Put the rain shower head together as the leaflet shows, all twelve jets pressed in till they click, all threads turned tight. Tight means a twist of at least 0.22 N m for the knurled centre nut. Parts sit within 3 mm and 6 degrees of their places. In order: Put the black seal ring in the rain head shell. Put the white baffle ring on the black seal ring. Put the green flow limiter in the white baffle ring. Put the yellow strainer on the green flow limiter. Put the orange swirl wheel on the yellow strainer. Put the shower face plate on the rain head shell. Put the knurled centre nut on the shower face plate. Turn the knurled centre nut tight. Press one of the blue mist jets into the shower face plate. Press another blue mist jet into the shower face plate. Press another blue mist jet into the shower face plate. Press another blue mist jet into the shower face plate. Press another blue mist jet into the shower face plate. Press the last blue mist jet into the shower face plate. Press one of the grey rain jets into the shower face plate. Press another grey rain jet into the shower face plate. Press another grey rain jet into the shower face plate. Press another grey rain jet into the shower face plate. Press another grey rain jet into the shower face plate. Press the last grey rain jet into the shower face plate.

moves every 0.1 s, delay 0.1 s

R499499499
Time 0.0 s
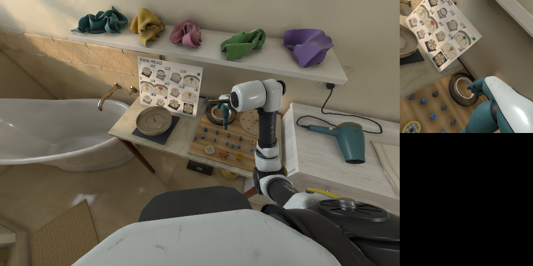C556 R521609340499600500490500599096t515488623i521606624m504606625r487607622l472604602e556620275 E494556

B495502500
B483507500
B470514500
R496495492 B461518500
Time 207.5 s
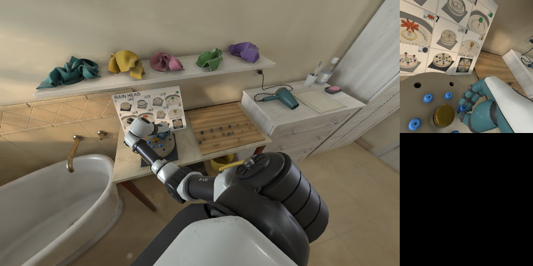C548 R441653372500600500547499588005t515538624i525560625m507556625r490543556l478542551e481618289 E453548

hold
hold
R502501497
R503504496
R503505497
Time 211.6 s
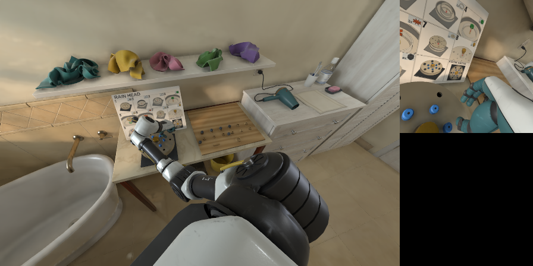C548 R452650379504600509546490588028t515525624i524568625m507568625r490540566l479539559e487621291 E453548

R551503517499498500500
R553504520499498501500
R554506520499498501500
R554506519499498500500
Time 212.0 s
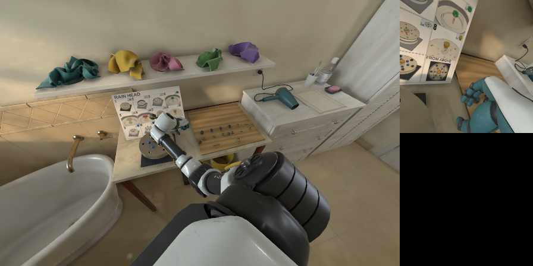C548 R473653387503600507543492590028t515525624i524568625m507568625r490540566l479539559e505625297 E453548

R555506519499498500500
R555506519499499501500
R555506519498499501500
R554506519498498500500
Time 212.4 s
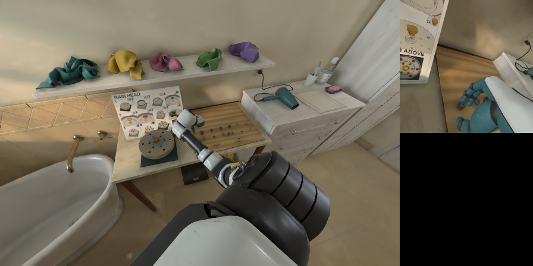C548 R495656395502600505541495591028t515525624i524568625m507568625r490540566l479539559e527623303 E453548

R554506519499498500500
R554506519499498501500
R555506519499498501500
R555506519
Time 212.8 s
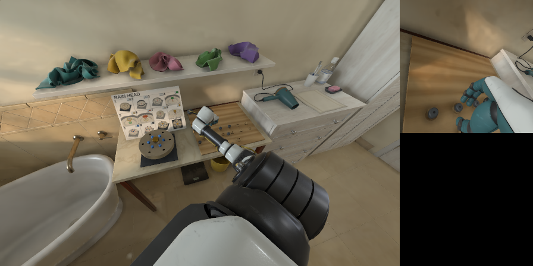C548 R518660403501600503538497592028t515525624i524568625m507568625r490540566l479539559e548615308 E453548

R554506519499498500500
R552506519
R548505518499498500500
R542504515
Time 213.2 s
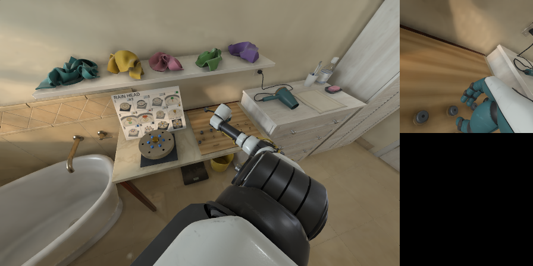C548 R539663411501600501536499593028t515525624i524568625m507568625r490540566l479539559e559606312 E453548

R535503512499499500500
R526502508
R514500504
R504499500501500500500
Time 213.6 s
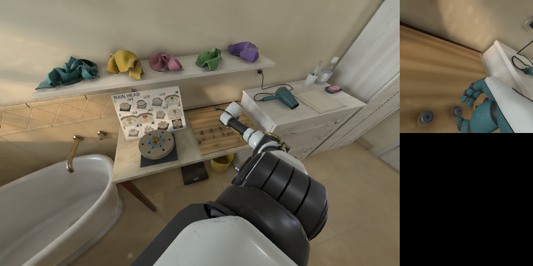C548 R550665415500600500535500594028t515525624i524568625m507568625r490540566l479539559e561602314 E453548

hold
hold
R499498499500500500500
hold
hold
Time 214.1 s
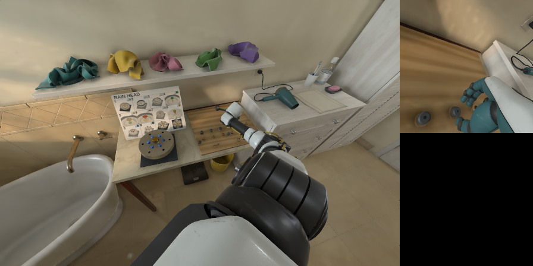C548 R550665416500600500535500594028t515525624i524568625m507568625r490540566l479539559e561602314 E453548

R499506499t500497500i500503500m500503500
R499513500
R499516499
R499512499
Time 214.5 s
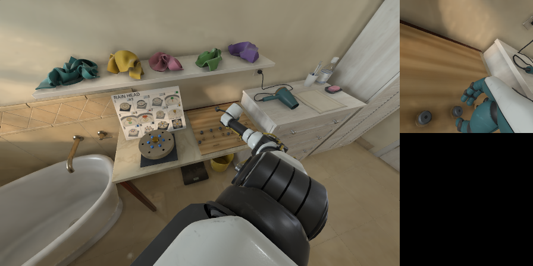C548 R550669416500600500535500594033t515523624i524570625m507571625r490540566l479539559e557605314 E453548

R499507499
hold
hold
hold
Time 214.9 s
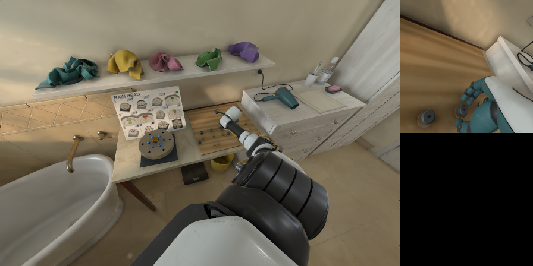C548 R550672416500600500535500594034t515522624i524571625m507571625r490540566l479539559e555606314 E453548

hold
Rt500505500i500496500m500496500
hold
Rt500505500i500496500m500496500
Rt500504500i500496500m500496500
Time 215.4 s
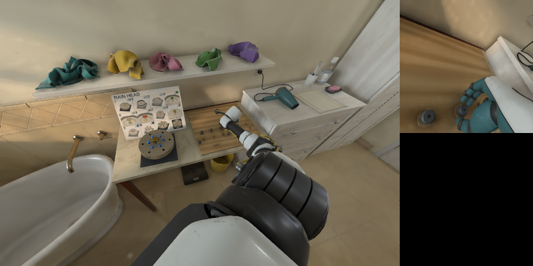C548 R550672416500600500535500594025t515527624i524567625m507567625r490540566l479539559e555606314 E453548

Rt500504500i500496500m500496500
Rt500504500i500496500m500496500
Rt500504500i500496500m500496500
Rt500504500i500496500m500496500
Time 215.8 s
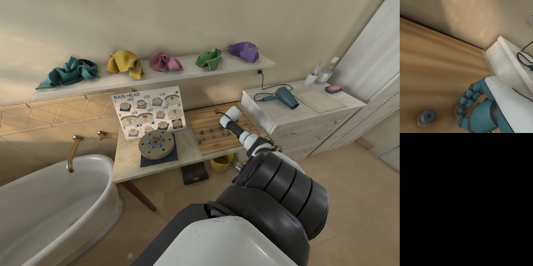C548 R550672416500600500535500594016t515531625i524562625m507563625r490540566l479539559e555606314 E453548

Rt500501500i499500500m499500500
Rt501511496i499496498m499496498r500500499l500501499
Rt502521492i498491497m499492496r500500497l500500498
Rt503526489i498487495m500488494l501500497
Rt502523491r500500497l501500497
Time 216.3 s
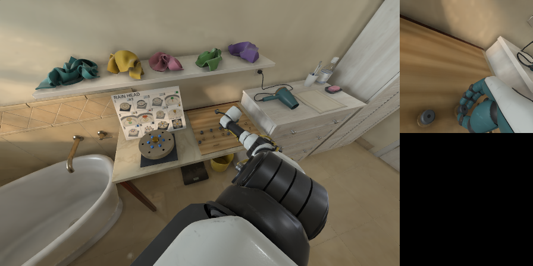C548 R550672416500600500535500594013t516534624i523562625m506562625r490540564l479539558e555606314 E453548

Rt502523491i498486495m500488495r500500497
Rr500500497l500500498
Rr500500497l500500498
hold
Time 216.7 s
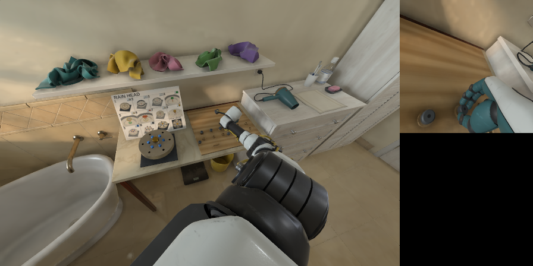C548 R550672416500600500535500594012t516534624i524561625m506561624r490540560l479539555e555606314 E453548

Rr500501497l500501498
hold
hold
R499492498t501524490r499501499l500501499
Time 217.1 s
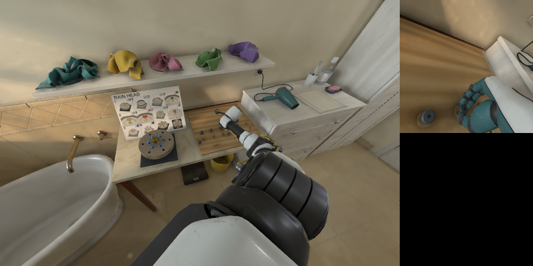C548 R550672416500600500535500594012t516534624i524561625m506561624r490541557l479540552e555606314 E453548

R498486498
R493482496500499500500
R486481493500498500500r500501499l500501499
R474483487500497500500
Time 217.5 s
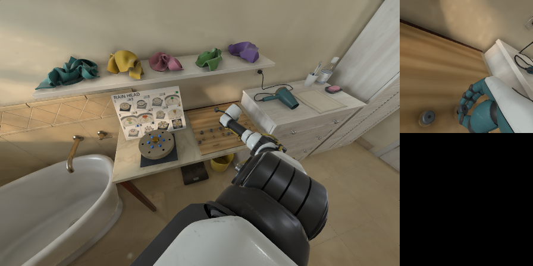C548 R547666415500600500534500594012t515534624i524561625m506561625r490542557l478541551e560604313 E453548

R463485483500496500500
R454488479500495500500
R449489478499494500500
R447490477499494500500
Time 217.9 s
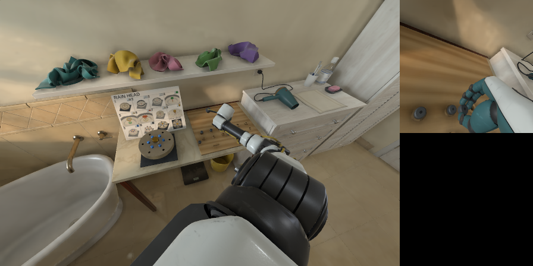C548 R530661407500600500527500596012t515534624i524561625m506561625r490543556l478542551e560607310 E453548

R447490477500494500500
R447491477500494500500
R447490478500494500500
R447491477499494500500
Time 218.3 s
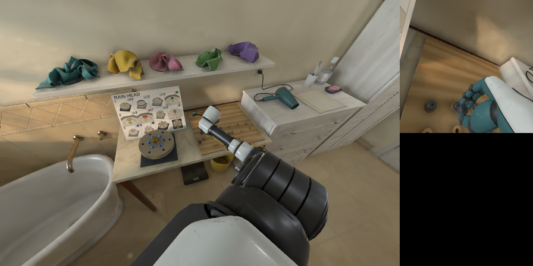C548 R509658398500600501519499598012t515534624i524561625m506561625r490543556l478542551e549616306 E453548

R447491477499494500500
R446491477500494500500
R447491477500494500500
R447490476500494500500
